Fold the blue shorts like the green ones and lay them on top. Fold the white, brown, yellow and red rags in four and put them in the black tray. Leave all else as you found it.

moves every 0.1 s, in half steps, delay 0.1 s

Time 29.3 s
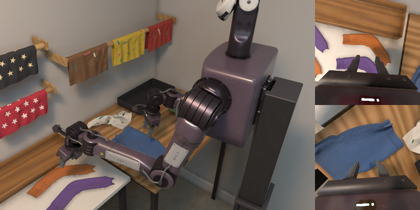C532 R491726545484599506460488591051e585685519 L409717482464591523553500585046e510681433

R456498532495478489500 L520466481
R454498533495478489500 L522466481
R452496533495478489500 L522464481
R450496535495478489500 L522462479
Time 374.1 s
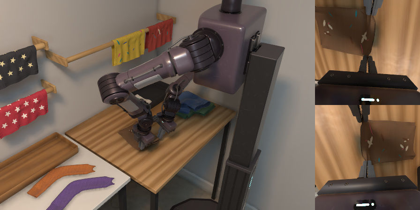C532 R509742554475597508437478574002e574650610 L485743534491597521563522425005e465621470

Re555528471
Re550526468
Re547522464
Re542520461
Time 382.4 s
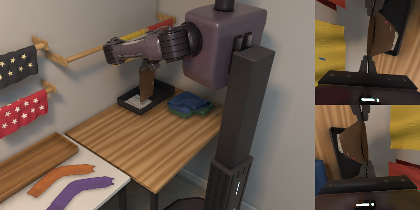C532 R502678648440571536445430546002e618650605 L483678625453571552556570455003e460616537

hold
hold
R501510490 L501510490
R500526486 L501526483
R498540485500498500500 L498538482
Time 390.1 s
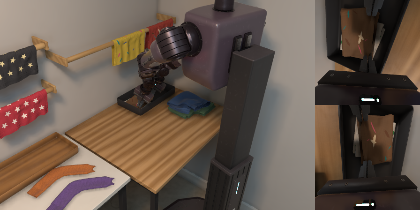C532 R496743657465593508420466549002e573642609 L480744631475593526580535452003e494634550

R506494491 L503496493
R508494490500500500514 L504496491502500499513
L505496490
R503496493
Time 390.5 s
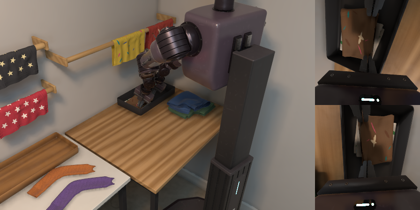C532 R496743656465593508420466548002e575643609 L480744630476593526580535452003e492634549

hold
hold
L501496494
hold
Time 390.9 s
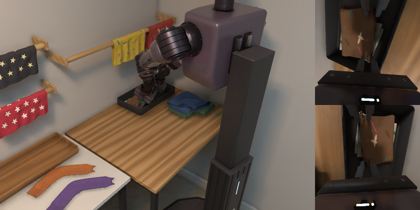C532 R497743656465593508420466549016e576643609 L481744630476593526581535452016e492634549

R504494495 L500494493
R506490494 L502492492
R507488493 L505488492500500500503
R506484491500500500503 L505484492
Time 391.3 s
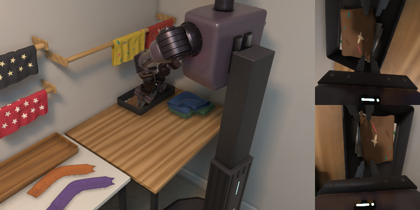C532 R497743656465593508420466549016e577644609 L481743630476593527581535452016e490634548

R506478494 L503478493
R503470493 L503470493
R505460492 L503458493
R505450492 L504450491e467476497
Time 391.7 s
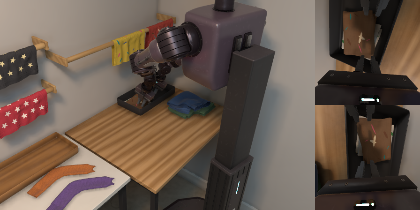C532 R498738655465593508420466549019e582645610 L482739629476593526581535452019e485632547

R505452492503504501500 L501454487501504502500
R505460485507508500500 L497460483502506503500
R506454480510512501500 L490454476503508505500
R506442475513514501500e541520486 L486442471506510506500
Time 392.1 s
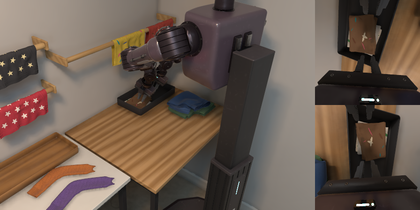C532 R499729654465593512421464550019e590647610 L482729627475593528579536450019e475628544

R505440473515514502500 L484438467506512506500
R502440473514514503500 L482440467506512506500
R503442475511512503500 L479442466506510506500e452464464
R503444475507510503500 L479444463506510506500e456464464
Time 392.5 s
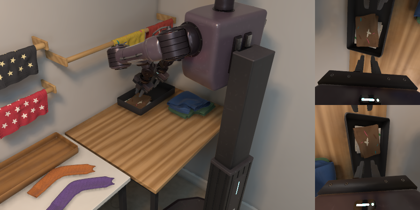C532 R500716649466591525428457554019e600651607 L478716621474590534573542446019e462622535

R503444475507510503500 L480444465506510506500e457466458
R504446472508510505500 L478446464505510504500
R504446472508510505500 L476446461505508504500
R502446473507510503500 L475446459508508505500
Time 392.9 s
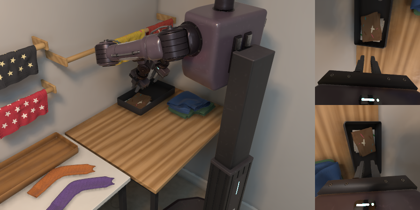C532 R500704643465588533433452557019e604652605 L473704613473587540567547442019e452614526

R501448471505510504500 L475448459508510505500
R501450471506508506500 L473450460505510504500
R500456474507508503500 L475456464505508504500
R501462478506508501500 L479464466505506504500
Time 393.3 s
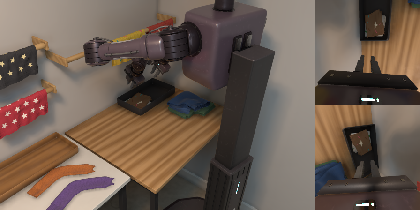C532 R500692637465585540439447559019e605654602 L467692604473584547561552440019e444607512

R501470483504506502500 L484472475502504503500e485478465
R503480489 L489480483501504502500e494484480
R502490496501502502500 L496490493501502502500e496492490
hold
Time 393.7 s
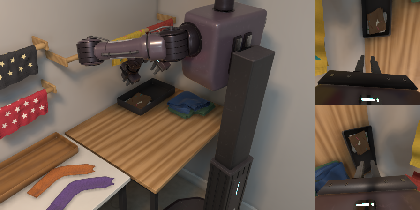C532 R500686633466583544443445560019e604656600 L463686599473582550557555439019e442603503

hold
hold
L503498498
hold
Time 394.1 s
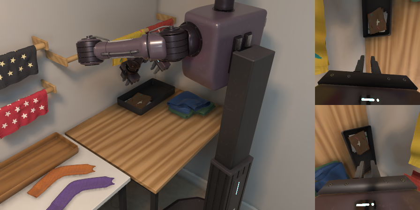C532 R500685633466583544443444561019e604655600 L463686599473582550557556439019e442602503

R502500499
R503502501
hold
hold
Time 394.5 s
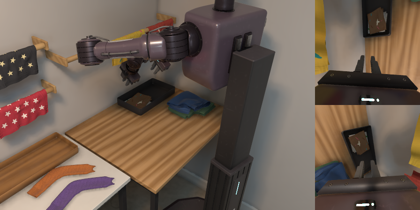C532 R500686633466583544443444561019e604655601 L463686598473582550557556439019e442602503

hold
hold
Re500506488
Re502512477
R502500499e503512479
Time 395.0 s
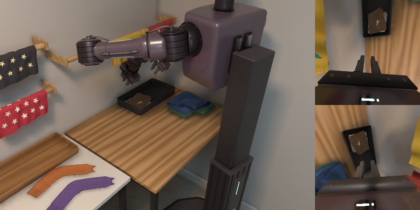C532 R500686634466583544443444561019e604656600 L463686599473582550557556439019e442602503

Re503510482
Re501508483
Re500508486
R503488498503498501500 L501486497
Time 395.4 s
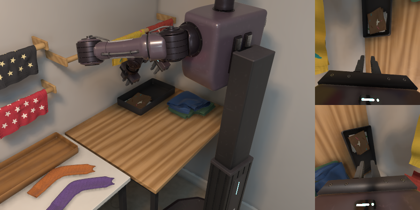C532 R500686634466583544443444561019e606658595 L463686598473582550557556439019e442602503

R503472498504498502500 L501468494502498499500
R503454501504498507500 L503448493
R503440501505496508500 L502432492500496500500
R503432501508494509500 L502424492500496500500
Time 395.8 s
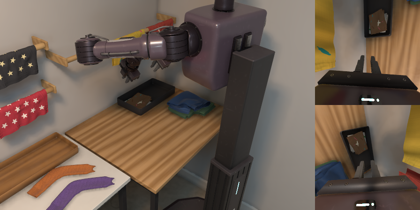C532 R500680634463581545444442559019e606659593 L463679598473582550558556440019e441600501

R501430502508494509500 L501424494502496499500e498466501
R499430503505494508500 L501426497502494499500
R499430503505494508500 L501426497
R499428503505496508500 L502426499500496500500
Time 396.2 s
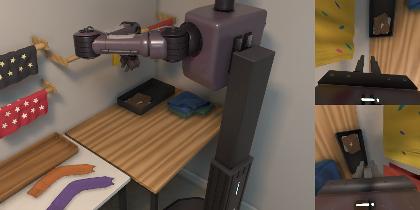C532 R500665634456576547445435553019e604660590 L462663596472582550560556443019e440593501

R499428503507496507500 L502428499499496498500e502462511
R497422507507494507500 L503424501498496497500e505438511
R495414510504494507500 L500416504497496495500e510416508
R491410515504496507500e427494489 L497414507494496494500e517410508
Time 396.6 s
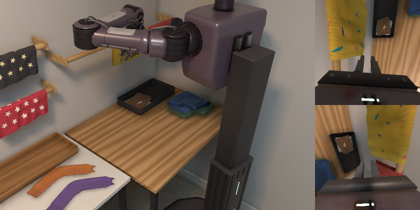C532 R499649635449571549447430547019e596661585 L462646597472582549563555444019e441583502

R486412518506496506500e432482507 L495416508494496494500e523412507
R483422522506496506500 L493426511494496494500e525422506
R482436523506496506500 L491438515493496493500e526434507
R479456523502496503500 L486460518492496491500e523450514
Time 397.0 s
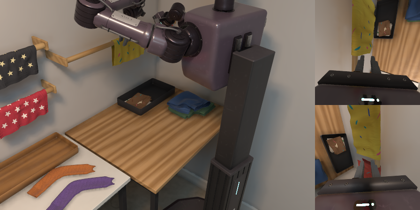C532 R495630639444567549449426543019e580659584 L461629598474586545567549444019e445564503

R476478522500498500500 L481480522489498490500e521464522
R476496522498500497500 L472494527486498490500e517480534
R476506522496500493500 L464502532486498490500e513494546
R480508517494500494500 L467506530489498490500e509502544
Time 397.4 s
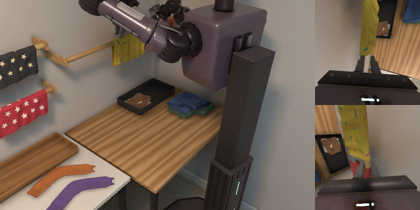C532 R490624645444567548448426542019e572654587 L455623603480591537572539442019e450556507

R486508511495500496500 L474506523493500493500e509504537
R493504504 L487502510495500496500
R502498499 L498498501
R505498497
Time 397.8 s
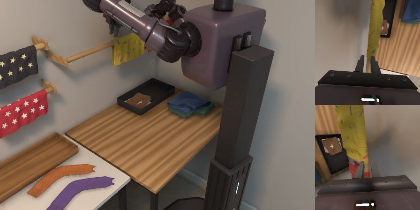C532 R485627648446571546445429545019e568651589 L449625609486594530574531440019e452556514

hold
L503500498
hold
hold
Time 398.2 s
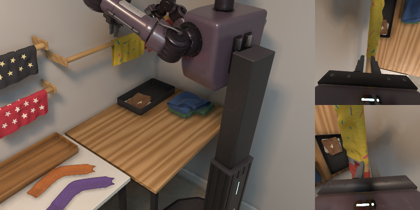C532 R486626648446570546445429544019e568652589 L449624609485594530574531440019e452556514

R504500502
hold
hold
hold
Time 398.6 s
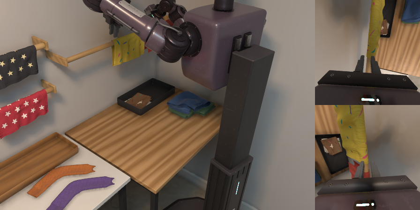C532 R486627648446571546445429544019e569652589 L449625609485594530574531440019e452556514

R502498499
R500500500 L503502501
R499508506 L504512507
R496514509 L503522512
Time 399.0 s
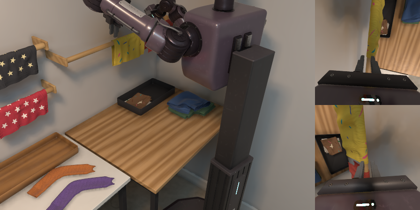C532 R486627648446570546445429544019e568651589 L449625609485594530574531440019e452556514

R493516511499500498500 L502524511
R492514510 L500520504
R494510506 L498514501
R497504502 L500508500
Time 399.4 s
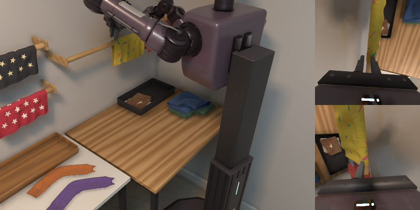C532 R484630651447571546445430545019e569651591 L449630611485594530574531440019e451558517

R498504501
hold
hold
hold
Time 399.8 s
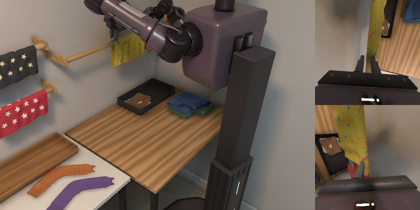C532 R483631651446571546445430545019e570651591 L449631611485594530574531440019e451559517

hold
hold
R500506500 L502506499
R502510499 L505508497
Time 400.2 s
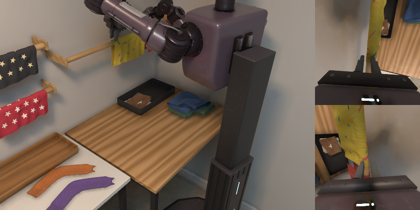C532 R483631651446571546445430545019e569651591 L449631611485594530574531440019e451559517

R502514499 L506510494
R502516499 L506512494
L503510498
hold
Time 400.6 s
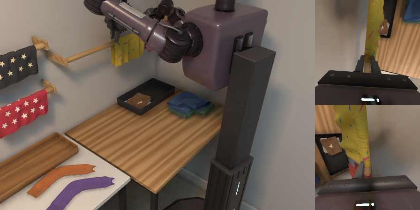C532 R484632650447571546445430545019e571652591 L450632610485594530574531440019e451559516

R498502504
R498502504501500502490 L498502501501500502490
R497500502501500502490 L498502501501500502490
R498500501501500502490 L498502501500500500490
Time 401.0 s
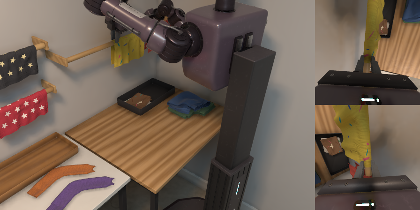C532 R484633650447571546444430545020e571652591 L450632610485594530574531440019e451559516

hold
R494504506500500500504
L497508502500500500503
R496504505500500500495 L497506502500500500495
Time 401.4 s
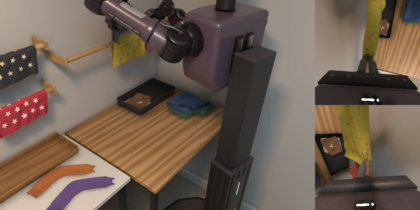C532 R485632650447571546445430544010e571652591 L450631610485594530574531440009e451559517

R496504505501500502495
R496502505501500502495 L498504501
R498500501500500500493 L500502500500500500494
L498504501500500500495
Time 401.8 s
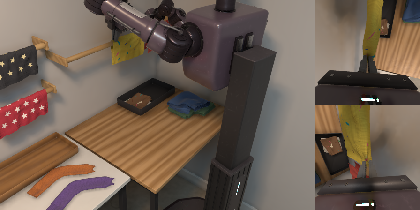C532 R485632650446571546445429544002e571652590 L450631610485594530574531440002e451559516

R497502502
L498502501
hold
R498504501500500500495
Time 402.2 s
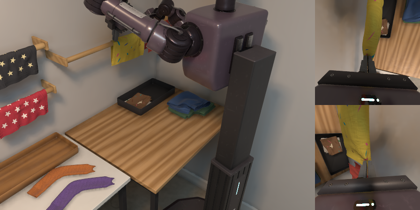C532 R484632650446571546445430544004e571652590 L450631610485594530574531440002e451559516

hold
hold
hold
hold
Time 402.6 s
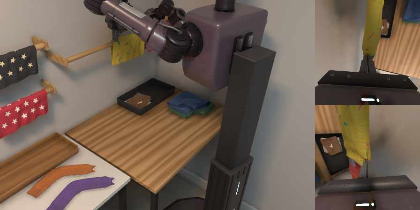C532 R484632650446571546445429544001e571652590 L450631610485594530574531440002e451559516

hold
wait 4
R502500499 L499498498
R503494498 L502492496
R507480496 L511484491501498502500
